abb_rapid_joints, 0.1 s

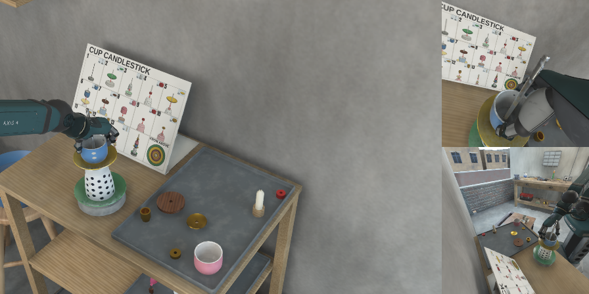R joints -40 8 113 19 32, 457 367 212, -11 32 -94, 97 25 -2, 64, tips 16 6 125, 21 85 125, 4 84 125. Torso joints 501. Base. Camera 332 -766 1121, 31 70 -64, 92 -38 3
MoveAbsJ [-39.5,7.7,113.3,18.9,31.7], vmax, fine, tool0;
g_MoveTo 63.8;
Set_thumb [15.7,5.9,124.6];
Set_index [21.2,84.9,125.5];
Set_middle [4.1,84.5,125.5];
Set_torso [501.1];
Set_base [0.0,0.0,0.0];

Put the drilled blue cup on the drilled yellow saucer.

MoveAbsJ [-39.5,7.9,113.6,18.4,31.7], vmax, fine, tool0;
g_MoveTo 48.9;
Set_thumb [17.3,34.4,121.6];
Set_index [20.3,66.2,123.5];
Set_middle [4.3,75.9,123.5];
